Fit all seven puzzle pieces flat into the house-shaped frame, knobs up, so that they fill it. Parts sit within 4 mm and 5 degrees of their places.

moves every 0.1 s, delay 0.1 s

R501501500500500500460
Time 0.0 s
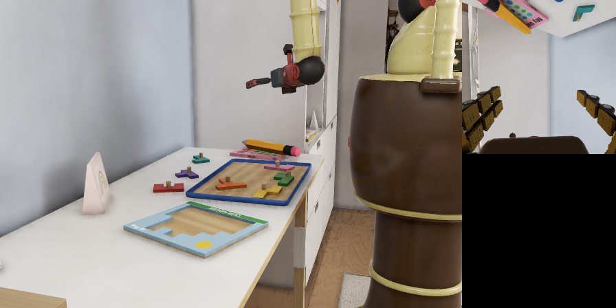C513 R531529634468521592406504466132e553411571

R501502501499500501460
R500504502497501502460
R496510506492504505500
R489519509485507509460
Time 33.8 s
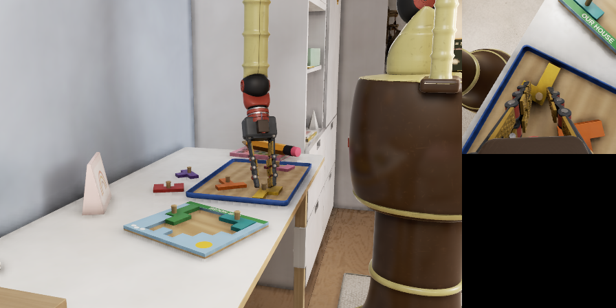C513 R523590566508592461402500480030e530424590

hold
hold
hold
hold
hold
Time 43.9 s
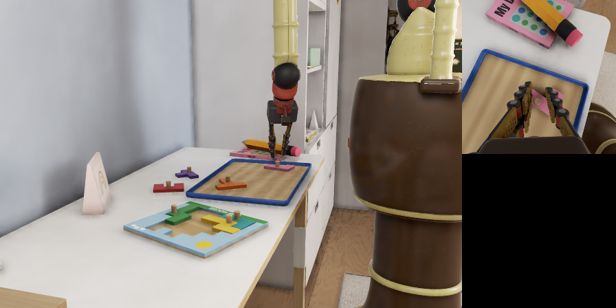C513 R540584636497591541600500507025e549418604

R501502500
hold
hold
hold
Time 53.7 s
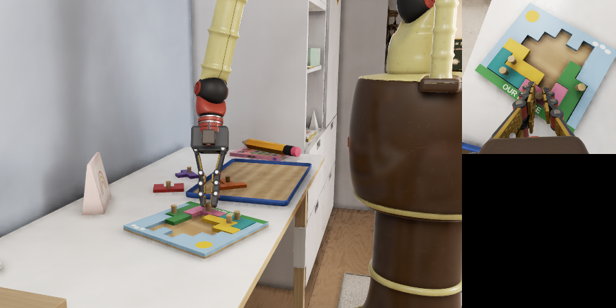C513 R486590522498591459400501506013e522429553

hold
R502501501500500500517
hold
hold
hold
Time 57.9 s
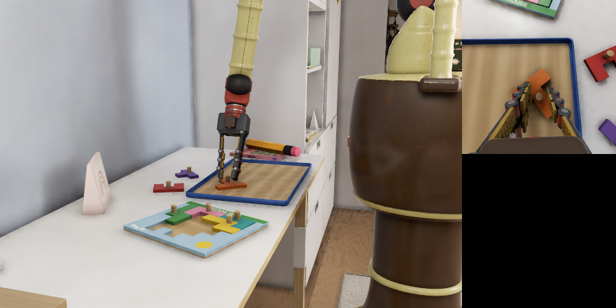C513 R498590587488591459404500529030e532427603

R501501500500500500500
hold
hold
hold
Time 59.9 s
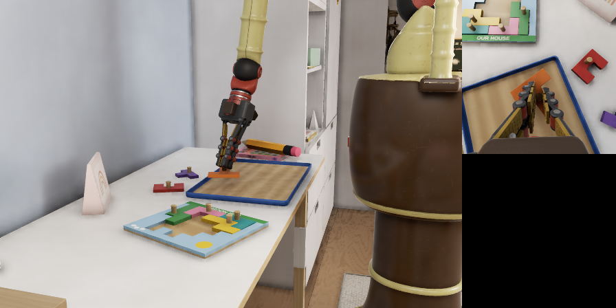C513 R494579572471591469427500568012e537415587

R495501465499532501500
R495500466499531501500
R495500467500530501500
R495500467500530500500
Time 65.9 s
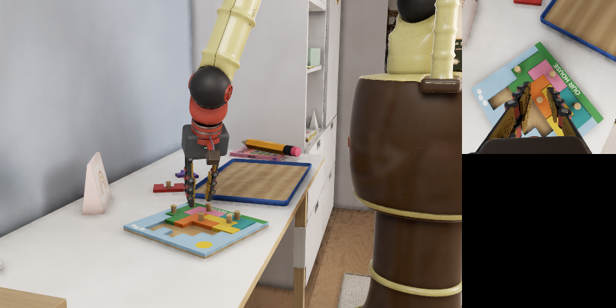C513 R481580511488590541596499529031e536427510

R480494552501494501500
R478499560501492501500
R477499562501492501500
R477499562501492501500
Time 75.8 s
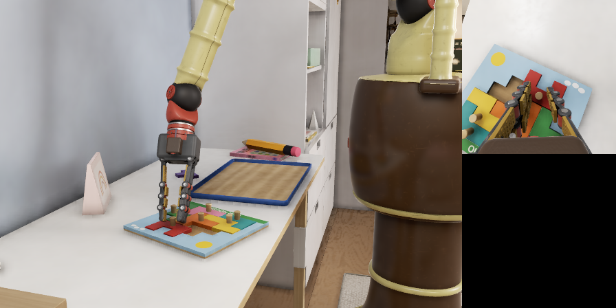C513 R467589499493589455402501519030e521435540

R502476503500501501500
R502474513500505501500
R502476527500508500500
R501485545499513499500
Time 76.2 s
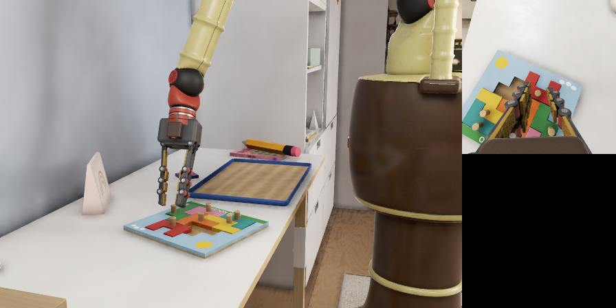C513 R467579504489589456403500525030e524426544

R501494558499517500500
R501501566500520500500
R501501568501521500500
R501500568501521500500
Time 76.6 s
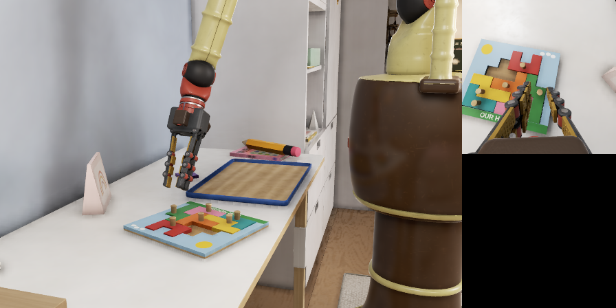C513 R467578529478589460413501549030e526421559

R501501569501521500500
R501501569500521500500
R501501569500522500500
R502501569501522500500
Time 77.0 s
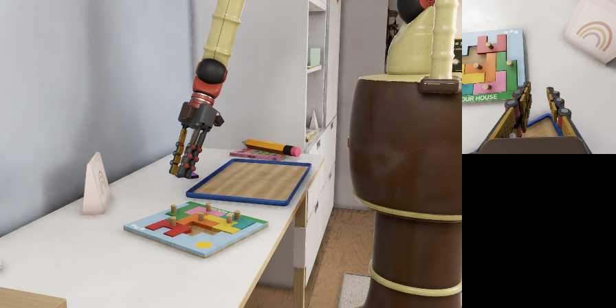C513 R466578557467589468431501572030e528420574

R501500568501521500500
R501500568501521500500
R501501569501521500500
R501501569501522501500
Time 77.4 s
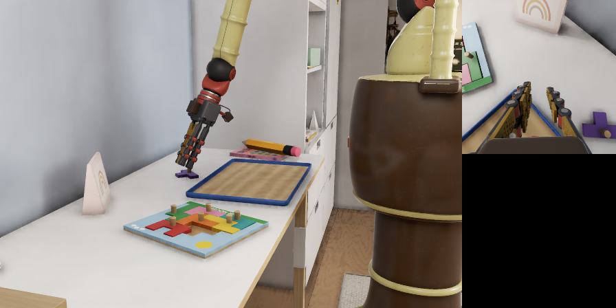C513 R466578585460589479455501589030e532419589

R500501569501522501500
R501503567501521500500
R501506563501519500500
R501513549501515500500
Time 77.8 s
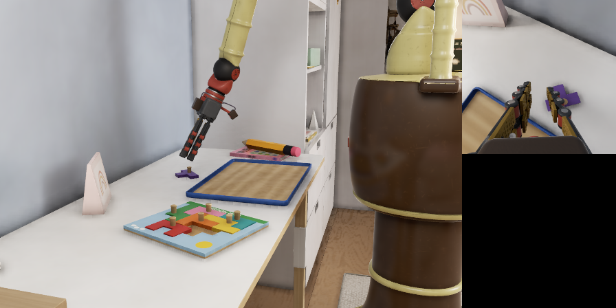C513 R466579612455589491483501598030e536422601

R500517534501511500500
R501515517501506500500
R500509506
hold
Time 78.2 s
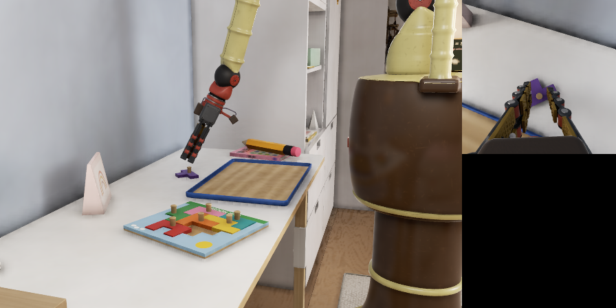C513 R466584621455589496493500600030e535427605

hold
hold
hold
R502502500
hold
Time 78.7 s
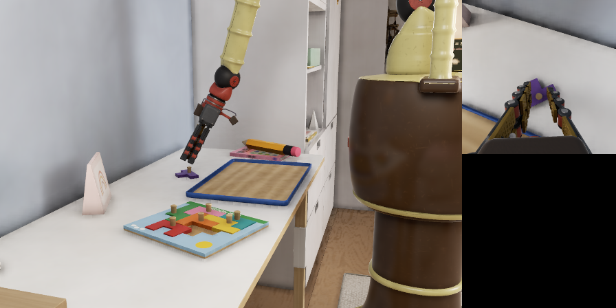C513 R466584621455589497493500600030e535427605

R502503499
R501506499
R502511499
R502515499
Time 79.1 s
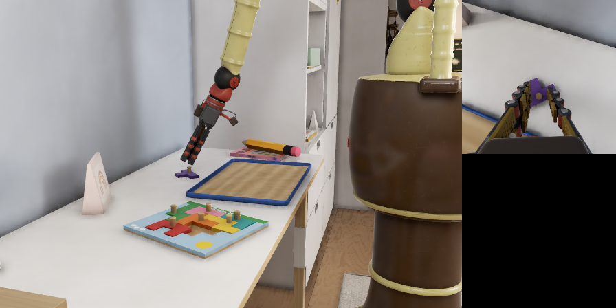C513 R466586621455589497493500600030e535429605

R501515500
R501513500
R502509500
hold
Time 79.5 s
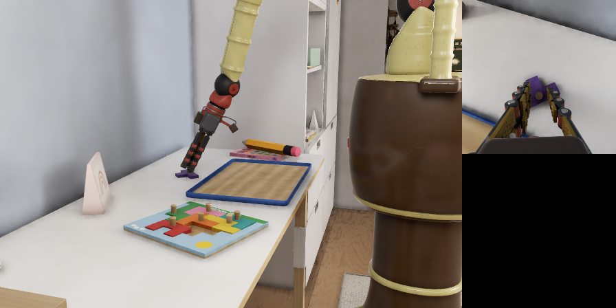C513 R466592621455589497493500600030e533434606

hold
R501500499
hold
hold
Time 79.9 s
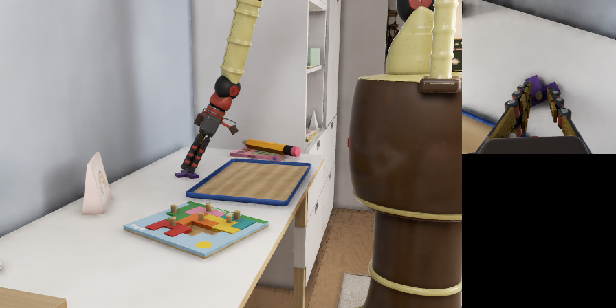C513 R466592621455589497493500600030e533434606

hold
R502501500500500500477
hold
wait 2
R501500500
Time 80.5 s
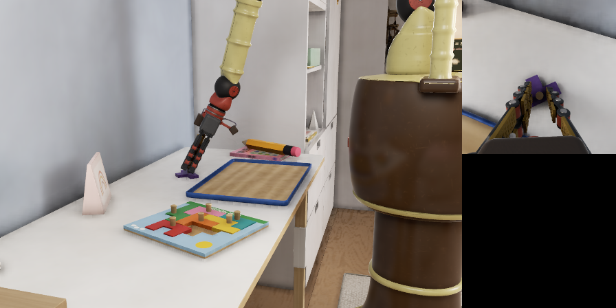C513 R466592621455589497493500600021e533434606

hold
hold
hold
hold
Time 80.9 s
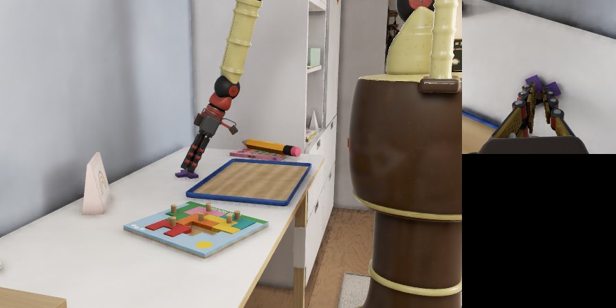C513 R466592621455589497493500600013e533434606

hold
R502499500
R502496500
R502489499
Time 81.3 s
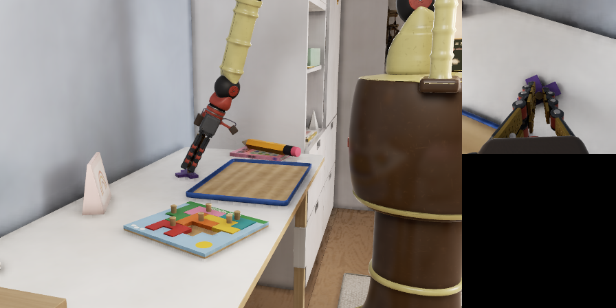C513 R466592621455589497493500600013e534433606

R502480499
R502474495
R503473486500499500500
R506480471500497500500
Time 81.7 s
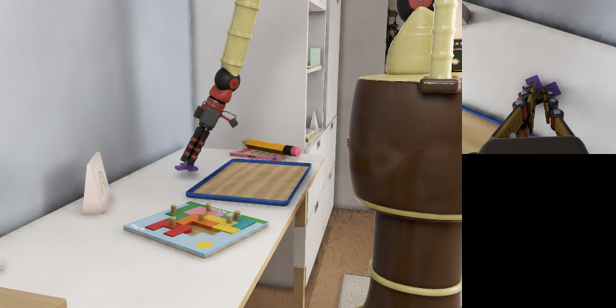C513 R466583620455589497493500600013e536425603

R508488455500495500500
R510497442500494500500
R510500435500494500500
R511501432499493500500
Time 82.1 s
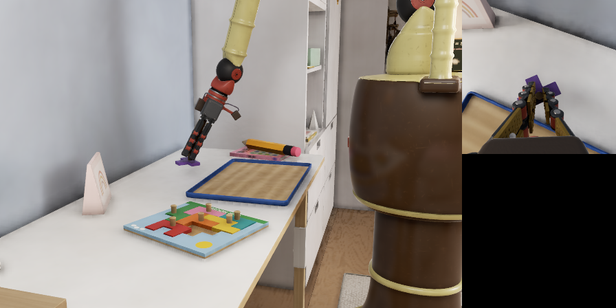C513 R469579601455589495486499599013e537420590

R511501432499493500500
R511501433499493500500
R511501433499493500500
R511501433499493500500
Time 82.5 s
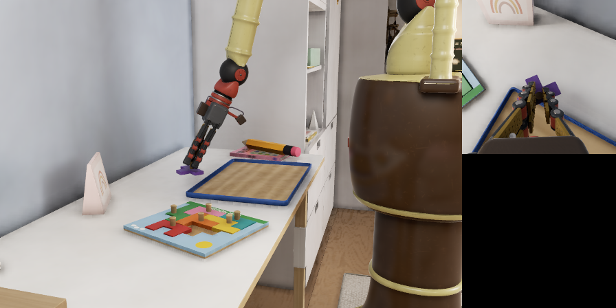C513 R473579574456589491477499597013e538418573

R511501433499493500500
R510500433499493501500
R510500433499493501500
R511500433499493500500
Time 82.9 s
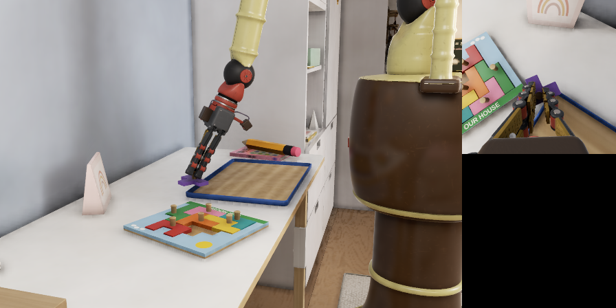C513 R476579547457589487469499595013e540418556

R511500433499492500500
R511501433499492500500
R511501433499493500500
R511500436499494500500
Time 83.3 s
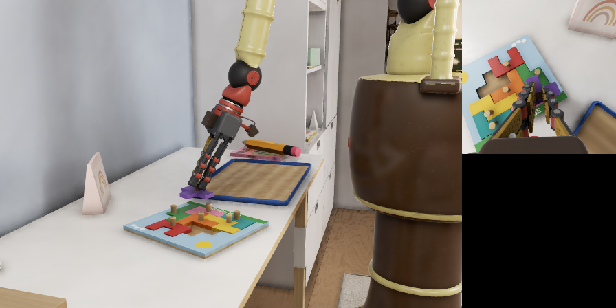C513 R480579520458589483459499591013e543419539

R510500441499494500500
R508502453499495500500
R506508469499496500500
R504514485
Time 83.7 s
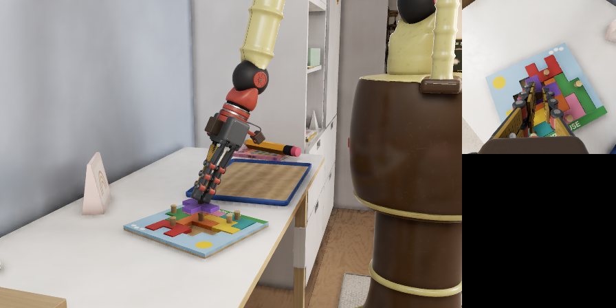C513 R484579498460589480453499588013e546421527

R502518495
R501518500
R501512500
R501506501
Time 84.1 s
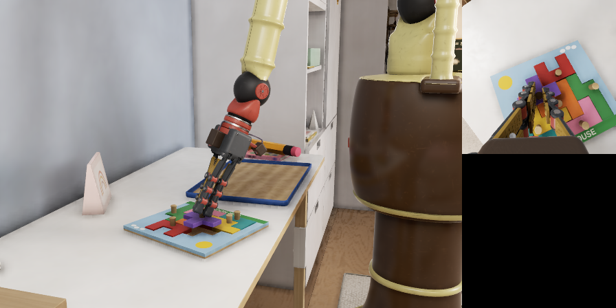C513 R484586495460589478452500588013e544427525

hold
hold
R501500500
hold
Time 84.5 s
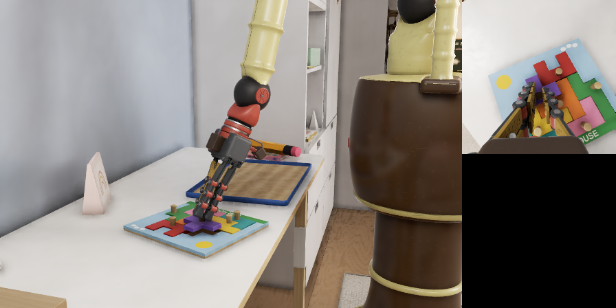C513 R484587495460589478452500588013e544427525

R501501500
R500502501
R500504501
R500504501
R501504501
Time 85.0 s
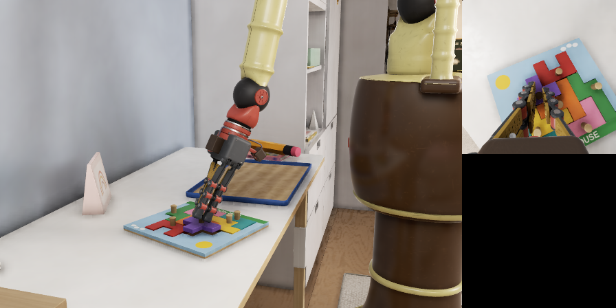C513 R484588495460589478452500588013e543428525

R501503501
R502504501
R501504500
R501505500
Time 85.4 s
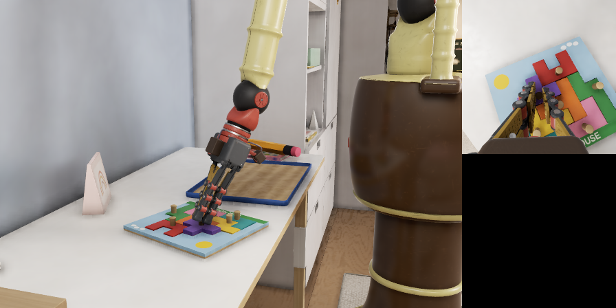C513 R484590496460589478452500588013e543430525

R501504500
hold
R501501500
hold
hold
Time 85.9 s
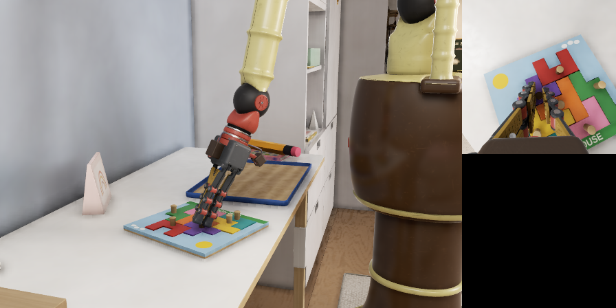C513 R484591495460589479452499588013e542431525

R501501500500500500517
hold
hold
hold
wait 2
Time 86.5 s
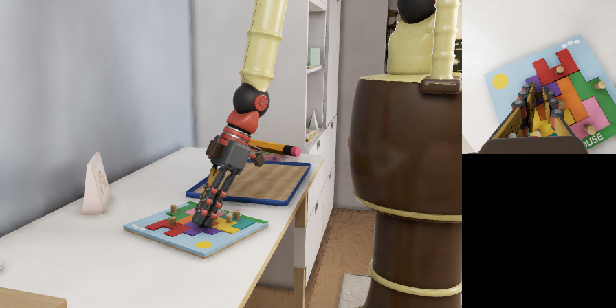C513 R484591495460589479452499588020e542431525

hold
hold
hold
hold
R501498501
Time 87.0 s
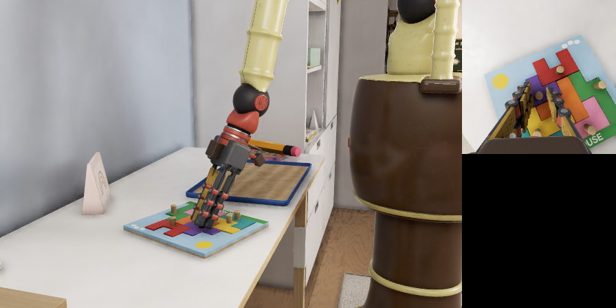C513 R484591495460589479452499588029e542431525

R501494501
R501485500
R501477500
R503470501
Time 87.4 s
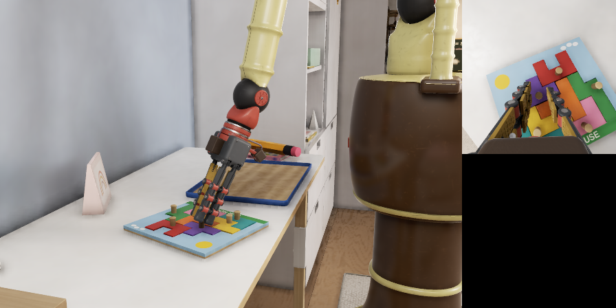C513 R484586495460589479452499588030e544426525

R506468503
R510467504
R513468506
R516467507
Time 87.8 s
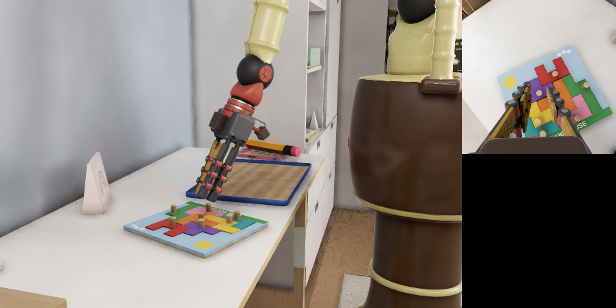C513 R487572497460589478452499588030e551414528

R517467507
R518468507
R517470507
R516475506
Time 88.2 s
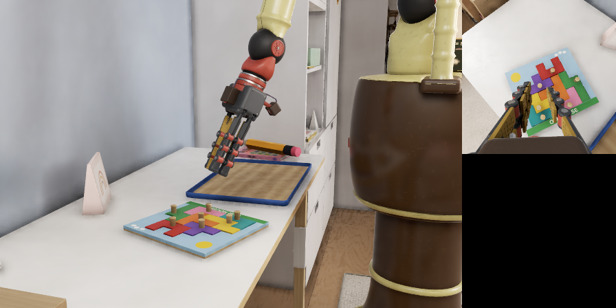C513 R494559500460589478452499588030e560402533

R513481505
R509490503
R505496502
hold
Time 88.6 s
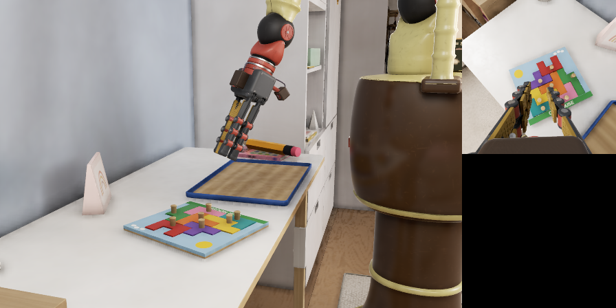C513 R497553501460589478452499588030e564397534

hold
hold
hold
hold
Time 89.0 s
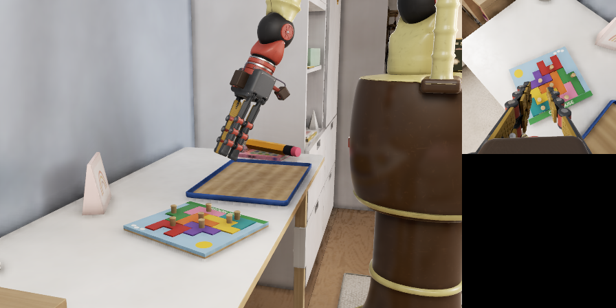C513 R497553501460589479452499588030e564397535

hold
hold
hold
hold
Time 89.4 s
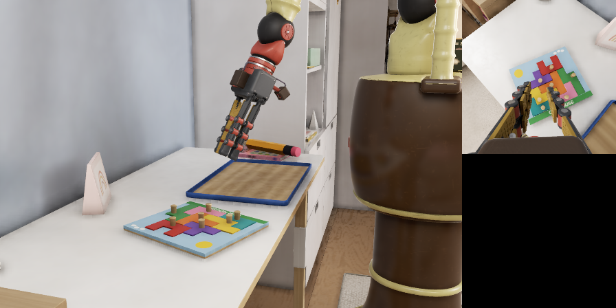C513 R497553501460589479452499588030e564397535

done
